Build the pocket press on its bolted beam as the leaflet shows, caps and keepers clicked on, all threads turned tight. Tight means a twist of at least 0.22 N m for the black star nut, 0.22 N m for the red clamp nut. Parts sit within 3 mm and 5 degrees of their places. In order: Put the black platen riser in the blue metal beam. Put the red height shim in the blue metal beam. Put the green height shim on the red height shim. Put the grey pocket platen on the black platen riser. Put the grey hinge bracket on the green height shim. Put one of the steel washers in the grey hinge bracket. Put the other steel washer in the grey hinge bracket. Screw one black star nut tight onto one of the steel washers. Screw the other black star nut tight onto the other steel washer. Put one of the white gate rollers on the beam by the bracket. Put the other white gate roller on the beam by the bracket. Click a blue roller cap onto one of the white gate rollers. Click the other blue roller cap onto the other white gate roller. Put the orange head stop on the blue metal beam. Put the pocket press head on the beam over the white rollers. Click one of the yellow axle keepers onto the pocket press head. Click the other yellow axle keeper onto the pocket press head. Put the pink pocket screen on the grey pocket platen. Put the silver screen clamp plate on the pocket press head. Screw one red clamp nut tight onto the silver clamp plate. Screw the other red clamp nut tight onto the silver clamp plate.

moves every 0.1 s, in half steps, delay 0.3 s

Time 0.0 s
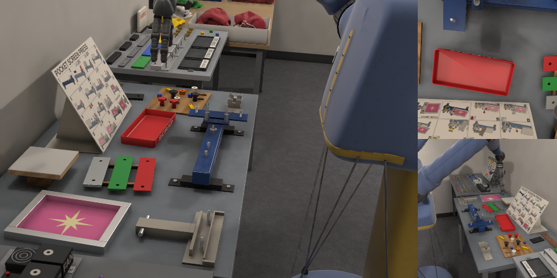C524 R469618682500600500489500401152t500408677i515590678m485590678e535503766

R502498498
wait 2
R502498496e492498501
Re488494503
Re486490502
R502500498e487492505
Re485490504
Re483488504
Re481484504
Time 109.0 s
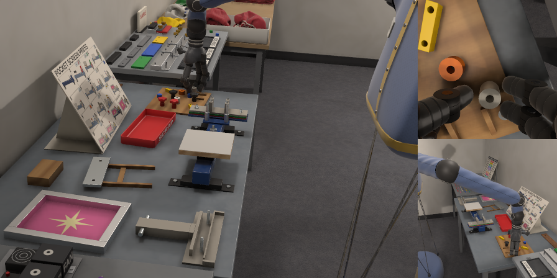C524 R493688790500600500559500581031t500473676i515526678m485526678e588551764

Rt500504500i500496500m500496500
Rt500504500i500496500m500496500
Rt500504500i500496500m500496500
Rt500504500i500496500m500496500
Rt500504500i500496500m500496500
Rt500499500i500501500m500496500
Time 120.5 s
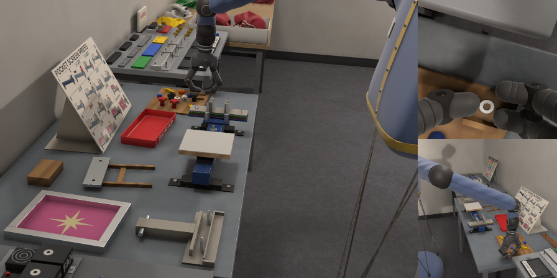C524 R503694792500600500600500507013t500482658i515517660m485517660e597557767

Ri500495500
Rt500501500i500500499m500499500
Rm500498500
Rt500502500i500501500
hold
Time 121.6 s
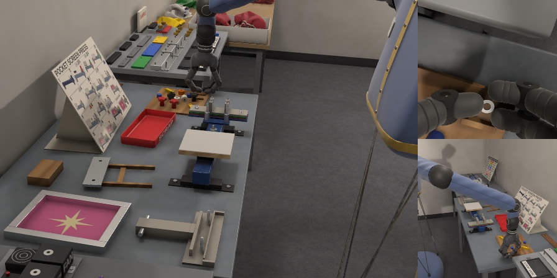C524 R503693792500600500600500507005t500485658i515510660m485515660e598556767

R539462402500532498500
R540466390498534498500e537494508
R542468388498536500500e535492510
R542466388498538500500
R544466386498538498500
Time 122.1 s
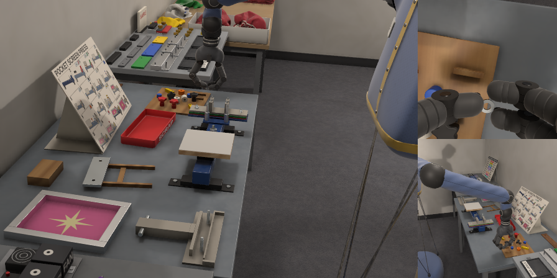C524 R508683777499600501599501490005t500485658i515509660m485515660e609554770

R544466388498536498500
R542466388498536498500
R542466388496536498500
R542466386496536500500e502494502
R544468386498536498500e494492499
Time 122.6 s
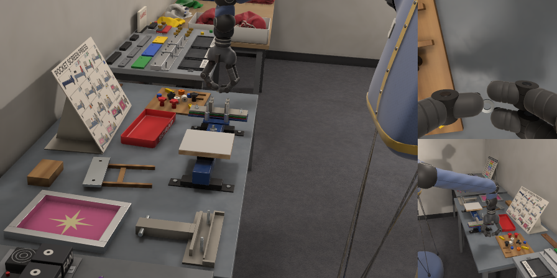C524 R519675748499600501591501458005t500485658i515509660m485515660e618552772

R542468388498536498500e486492499
R540470392498536498500e480498498
R539468398498534498500e476494495
R534474411498528498500
R526482430498522498500
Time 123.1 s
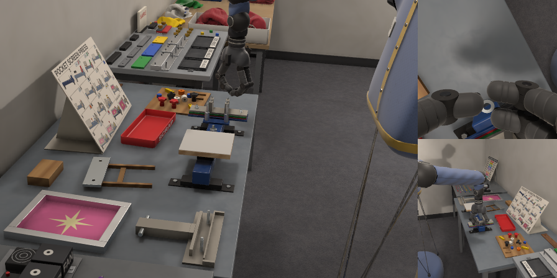C524 R530667719499600501572501431005t500485658i515509660m485515660e618551772

R517500456498514498500
R509512475
R505510490498502500500
R502502496
R502498498498500500500
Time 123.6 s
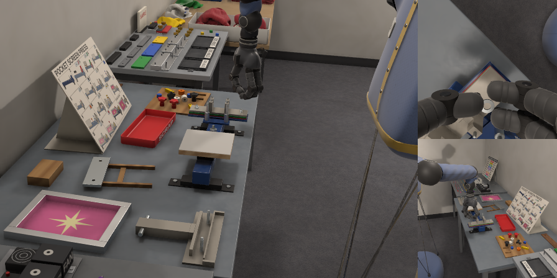C524 R537662700500600501554501416005t500485658i515509660m485515660e611550771

hold
hold
R502512498
R502526498
R502532498
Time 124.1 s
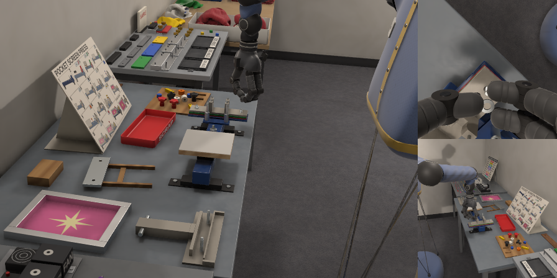C524 R537664699500600500554500416005t500485658i515509660m485515660e611551771

R500528496
R502520496
R502512496
R502512498
R502514498
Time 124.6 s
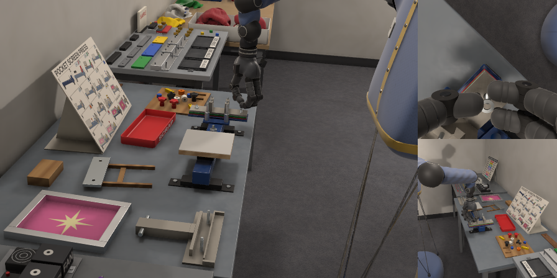C524 R538670699500600500554499416005t500485658i515509660m485515660e610553770

R502510498
hold
hold
hold
Rt500501500m500498499
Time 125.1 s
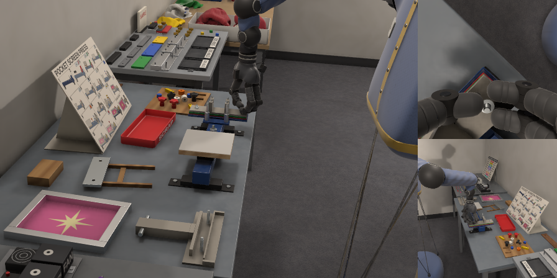C524 R538674699500600500554500416005t500485658i515509660m485515660e609554770

Rt500501500m500499500
Rt500498500i500502500m500502500
Rt500497500i500503500m500503500
Rt500496500i500505500m500504500
Rt500498500i500507500m500502500
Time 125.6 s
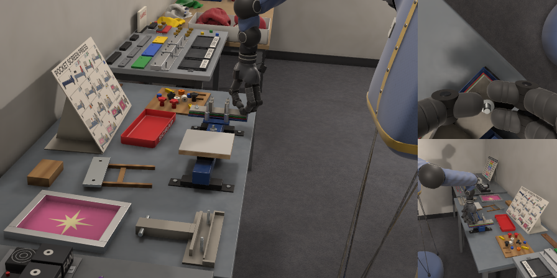C524 R538674699500600500554500416005t500485659i515509660m485515660e609554770

hold
hold
hold
hold
R502488498
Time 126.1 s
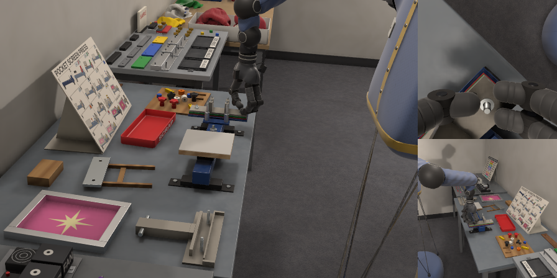C524 R538674699500600500554500416013t500481659i515516660m485518660e609554770

R502478498
R502472498e506486503
R502474496e504488500
R500482496
hold
hold
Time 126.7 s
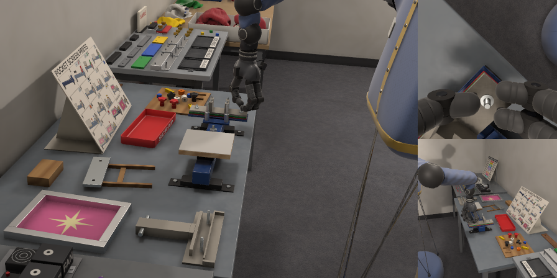C524 R538671699500600500554500416014t500481659i515517660m485518660e610553771

R502498498
Ri500501501
Rt500491508i500509508m500508507
Rt500471518i500531519m500530518
Rt500447520i500550519m500550519
Rt500442510i500557510m500557510
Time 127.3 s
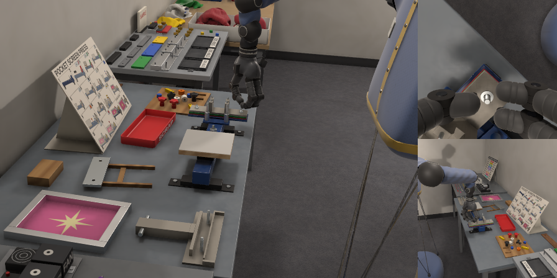C524 R538669699500600500554500416014t500481659i515518660m485518661e610552771

Rt500456500i500540501
Rt500476496i500522498m500522498
Ri500512498m500512498
hold
Rt500499500
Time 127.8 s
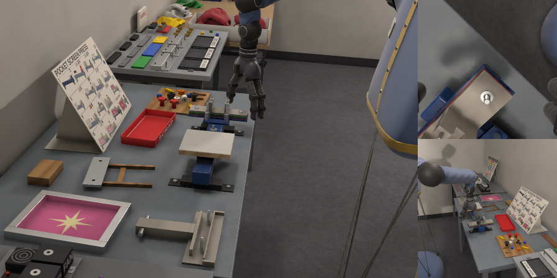C524 R538669699500600500554500416145t500414678i515582680m485581680e610552771

R502494498t500505500i500496500m500496500
R502484498t500512500i500488500m500488500
R500468500t500512500
R493448511t500510499i500490499m500490499
R483436526t500507499i500490499m500490499
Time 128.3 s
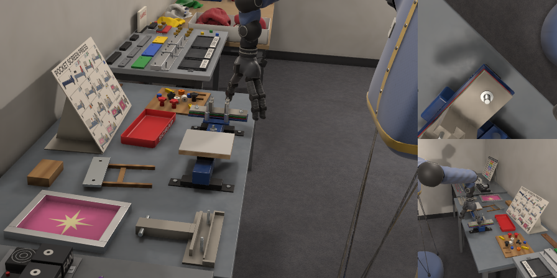C524 R538669699500600500554500416152t500412677i515587679m485587679e610552771

R464448556502496500500t500506500i500490500m500489500
R447468583502494500500t500506500i500489500m500488500
R439486598500494500500t500506500i500488500m500488500
R437494602500494500500t500507500i500489500m500488500
R437498604502494500500t500508500i500489500m500488500e492494497
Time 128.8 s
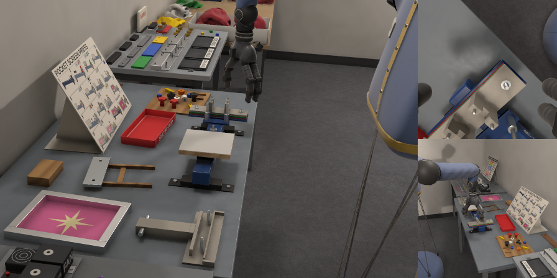C524 R532657707500600500555500417120t500426677i515570678m485569678e614549771

R435496602502494500500t500508500i500488500m500488500e484490498
R435496602504494502500t500509500i500488500m500488500e480490496
R437498602504494502500t500509500i500488500m500488500e471496493
R437498602504494502500t500509500i500488500m500488500e467500492
R437500600502494502500t500509500i500488500m500488500e459498490
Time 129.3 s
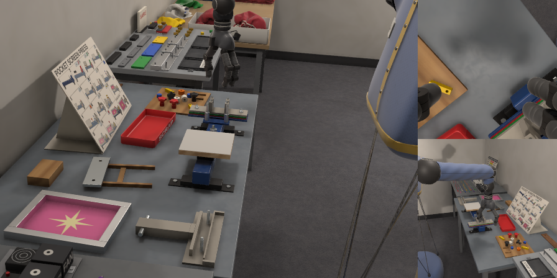C524 R515656735501600499560498420091t500438677i515552678m485551678e614548771

R444514587502494500500t500511500i500488500m500488500e451486487
R454528573504494500500t500512500i500488500m500490500e447488484
R466538553504496502500t500512500i500494500m500495500
R478550534t500512500i500495500m500497500
R490558517t500512500m500498500
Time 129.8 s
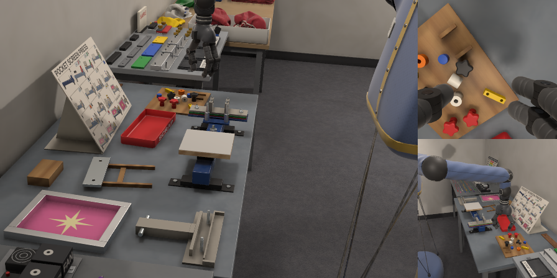C524 R499659760501600498564498423059t500452677i515535678m485533678e604546769

R495560508t500501499i500496499m500497499
R500550502t500501499m500497499
R500534496t500501500i500499500m500499500
R502516496t500505500i500499500m500499500
hold
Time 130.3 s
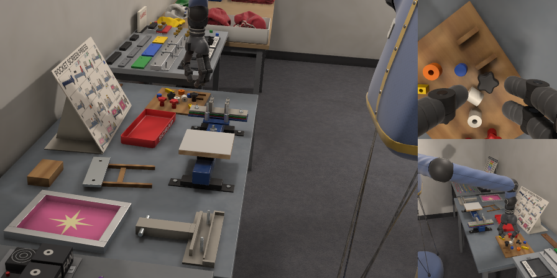C524 R494673768501600499565499424039t500466676i515527678m485528678e597548767

hold
Rt500500501i500501500m500501500
Rt500501500i500502500
Rt500501500
R502498498t500501500
R500506496500498500500
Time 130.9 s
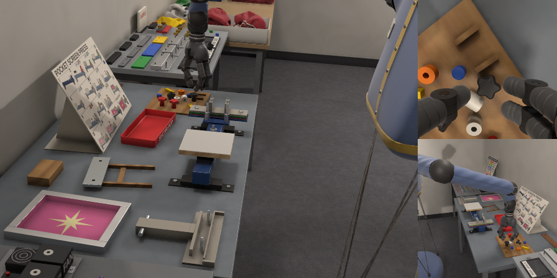C524 R494677768500600500565500424035t500470677i515527678m485527678e596550766

R498516496
R498524496502498500500
R500526498
R502522498
R502514498
R502504498
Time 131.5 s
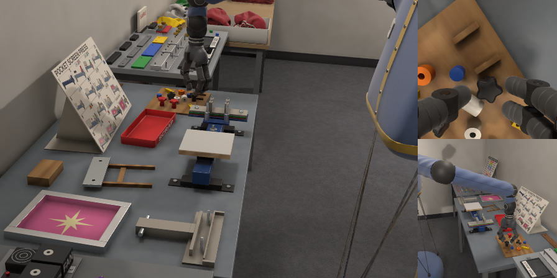C524 R494681767500600500566500425035t500470677i515528678m485528678e594552766

hold
Rt500504500i500496500m500497500
Rt500505500m500496500
Rt500505500i500496500
Rt500505500i500496500m500496500
Rt500505500i500496500m500496500
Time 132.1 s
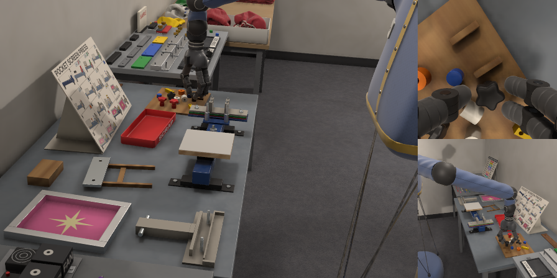C524 R494685768500600500566500425034t500471677i515528678m485527678e593553766

Rt500505500i500496500
Rt500501500i500499500m500501500
Rt500508497i500495498m500495498
Rt500515494i500489496m500489496
Rt500519492i500485495m500485495
Ri500485495
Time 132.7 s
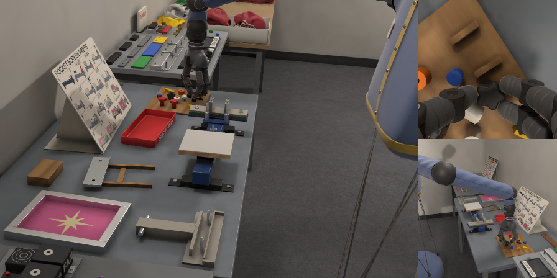C524 R494685768500600500566500425023t500477677i515523678m485523678e593553766

hold
Ri500485495
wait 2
R502482496e492490499
R503468492500496500500e496484502
R502456478500480500500e500486500
R504456466500464500500e502490500
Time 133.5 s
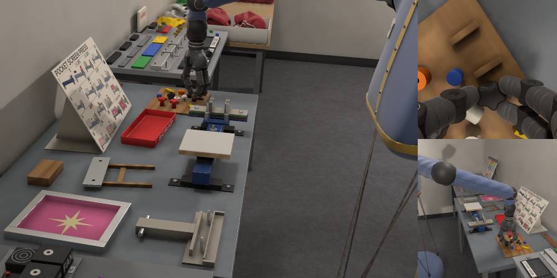C524 R494685768500600500566500425020t500480676i515522678m485522677e593553766

R503460452500448500500e496486498
R504468444500440500500
R505470438500436500500
R507472438500434498500
R504470440500434500500
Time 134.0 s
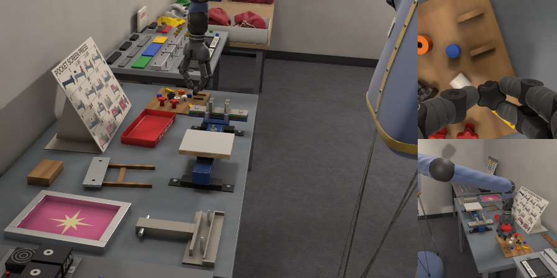C524 R494675760500600500585500447020t500480676i515522678m485522677e595549766

R502470440500436500500
R506472440498436500500e488484495
R505472438498436500500e485478492
R504470440500436500500e488484495
R506470440500434500500e483490492
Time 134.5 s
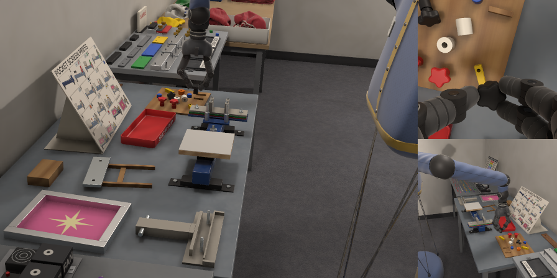C524 R495668745499600500600501504020t500480676i515522678m485522677e595545766

R504470440500434500500e483484492
R505474438500436500500
R505472438500436500500
R504470440500436500500
R506472440500436500500
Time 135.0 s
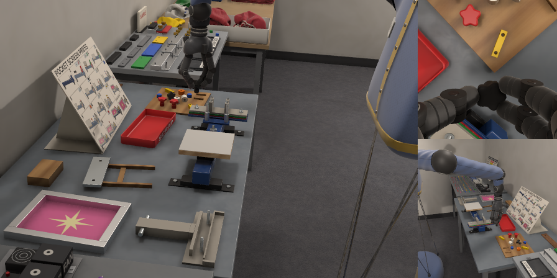C524 R496662729499600500580501560020t500480676i515522678m485522677e592540765

R506472440500436500500
R504472440500436498500e475478487
R504472440498436498500
R504474444498440500500
R505482452500448500500
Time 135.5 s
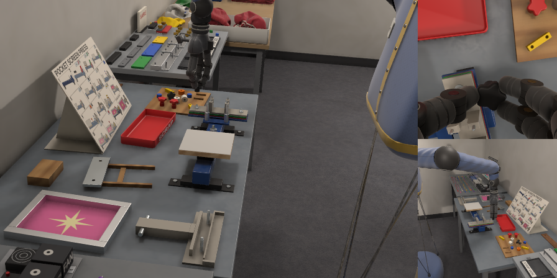C524 R497655714499600500534500594020t500480676i515522678m485522677e588536763

R504494466500464500500
R502508480500482500500
R503510492
hold
hold
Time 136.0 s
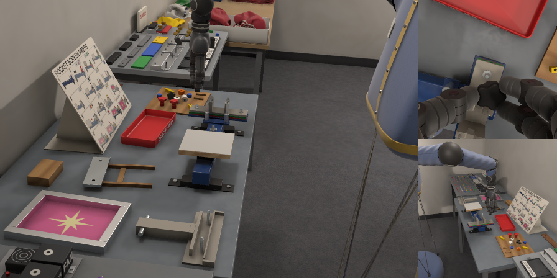C524 R497652703500600500490500599020t500480676i515522678m485522677e583532760

hold
R502510496
R502526496502500502500
R502538496504500502500e487512495
R502536496
R503526494
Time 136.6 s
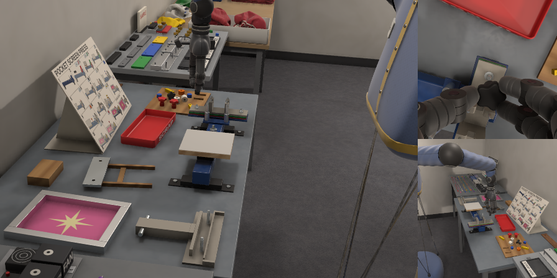C524 R497654702500600499489501599020t500480676i515522678m485522677e582533760

R504516496
R504512498
R502512498
R502508498
R502502498502500500500
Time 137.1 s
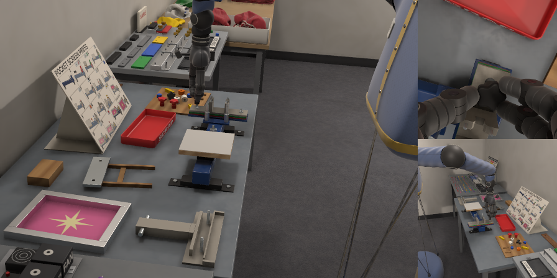C524 R497663702499600501489499599020t500480676i515522678m485522677e580535759

hold
hold
R502496500498542500500t500521491i500482493m500483494
R500494500496582498500t500526488i500478491m500479492
R500494500496602498500i500478491e504512504
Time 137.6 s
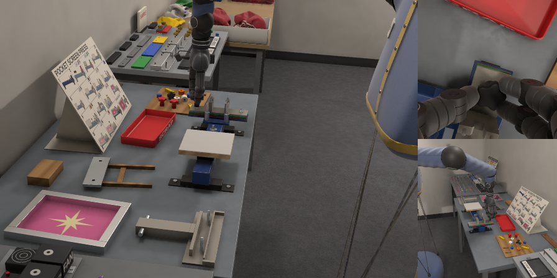C524 R497665702499600502489498599020t500480676i515522678m485521677e579536759

R500494500498602500500t500527487
R500494500500604500500
R502494502500604500500e504512502
R502494502500604500500
R502494502500602500500
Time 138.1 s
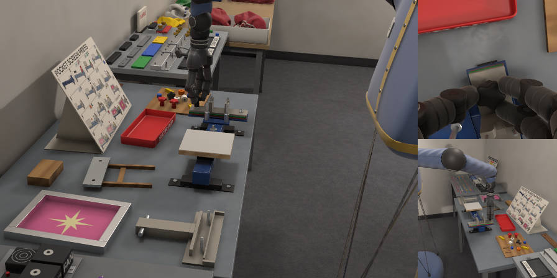C524 R497665702500600500551500586019t500479676i515521677m485521677e579539759

R504494502500604500500e504512502
R504494502500604500500
R504494502500602500500
R506494503500602500500e504510502
R506494503500602500500
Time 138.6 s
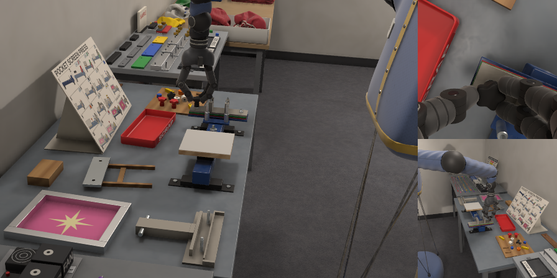C524 R496665703500600500599500511019t500479676i515521677m485520677e580542760

R506494501500602500500
R508494501500600500500
R508494501500598500500e506506503
R508494499500598498500
R508494499500598498500
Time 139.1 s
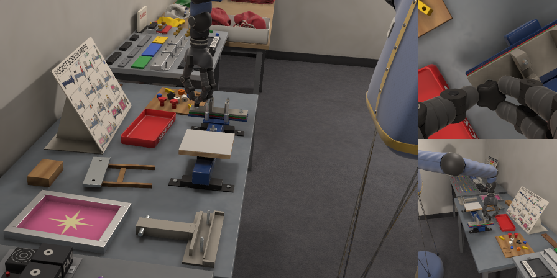C524 R497665703500600500569500427019t500479676i515521677m485521677e581545760

R508494499500598500500
R508496497500594500500t500522490i500483493m500484494e502510500
R505496490500564500500t500508497i500493498m500494498
R502498482t500499500i500501500m500501500
R509498471t500498500i500502500m500502500e487492493
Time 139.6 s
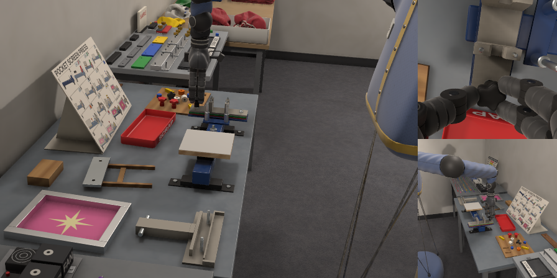C524 R497665703500600500487500401019t500480676i515521677m485521677e583547761

R520500460t500499499i500504500m500504500e487478493
R517498454t500500499i500505500m500504500e483482490
R507496452t500499498i500506500m500505500
R489496455t500499499
R474498461t500500499i500503501m500503501
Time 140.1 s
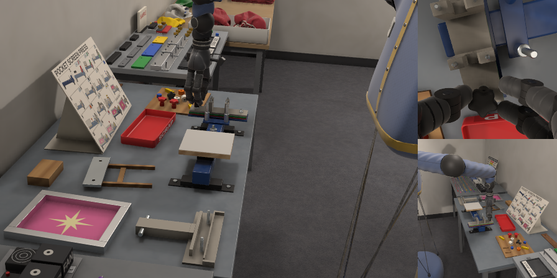C524 R499665700500600500460500408029t500471677i515522677m485523677e581545760

R461498474m500502501
R451496489
R453496511
R465500528
R484500540t500494502
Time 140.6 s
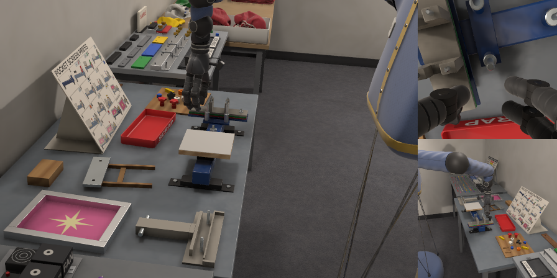C524 R497665690500600500459501409035t500471676i515528678m485528678e573544756

R499498546t500493502
R518498540500500500500t500491503e532500520
R533500532t500489503e532502518
R542498517t500490503e536502520
R550500501e536506520
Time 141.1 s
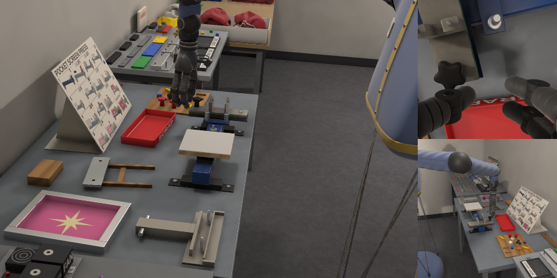C524 R488665697500600500460500408031t500476675i515529678m485529678e572544755

R533496493
Rt500501500
Rt500504499
Rt500505499
R502496498t500505499
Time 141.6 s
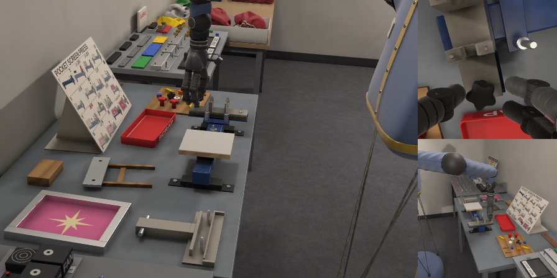C524 R497665701500600500460500408042t500464678i515529678m485529678e580544760

R513496487t500505499
R525496473t500505498
R522496462t500505498
R509496457t500505498
R489496457
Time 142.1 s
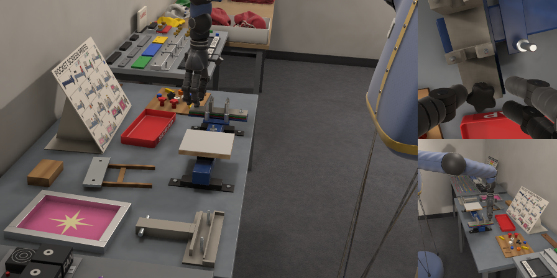C524 R498665700500600500460500408040t500466678i515529678m485529678e580544760

R474496461t500505499
R460496476e466496482
R455496491e470494483
R459498512
R467498527t500497501
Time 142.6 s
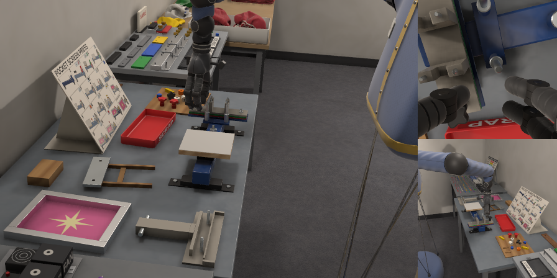C524 R498666691501600500460500409036t500470676i515529678m485529678e574545757

R482498540t500495502
R497498546t500493502
R516498542t500491503
R530500535t500489503
R544500519t500487503
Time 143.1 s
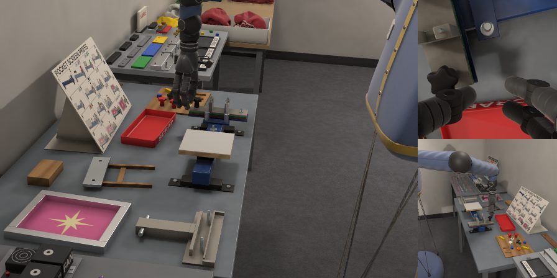C524 R488665694501600500460500408029t500477675i515529678m485529678e570544754

R556500504t500487503e536502520
R552498483t500493501e521500510
R537496472t500499500
R520500462t500503499
R506500460t500506499
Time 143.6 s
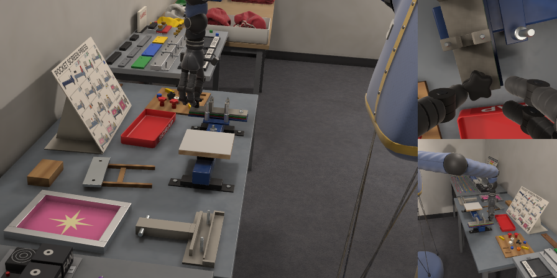C524 R495666701500600500460500408042t500464678i515529678m485529678e579544759

R490500461
R476498465t500507499
R462496476
R453494491t500507499
R450496513t500502499
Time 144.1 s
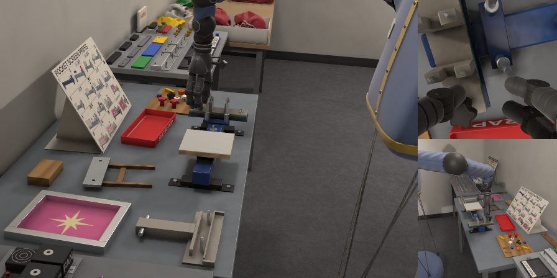C524 R500666693501600500460501408042t500464678i515529678m485529678e576544758

R463500528
R482498540t500496501e511498507
R499498546t500494502e521496512
R518496542t500492502
R533498534t500490503
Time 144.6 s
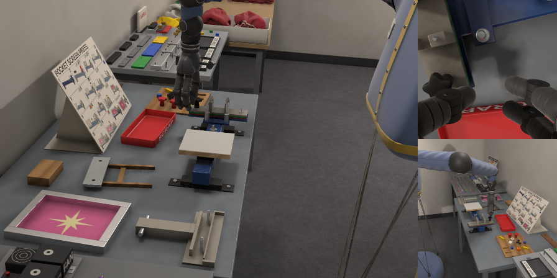C524 R489666692501600500460501409030t500476675i515529678m485529678e569544754

R544500521t500488503
R555500508t500487503
R548496503t500492502
R523490511t500498500
R507494511t500503499
